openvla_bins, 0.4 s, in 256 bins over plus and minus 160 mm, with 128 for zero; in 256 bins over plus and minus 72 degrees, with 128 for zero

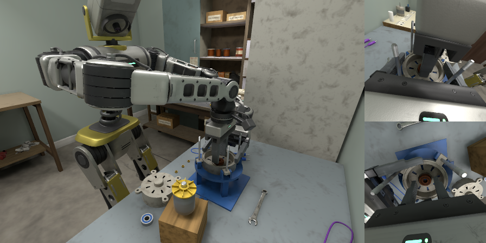R 117 106 560, 2 92 39, -60 32 -73, 42. L 120 98 560, -56 59 -59, -80 -20 56, 99. Base. Camera 426, -2 -92 -39

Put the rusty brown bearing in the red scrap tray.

128 136 132 128 128 128 97 128 128 128 128 128 128 227 128 128 128
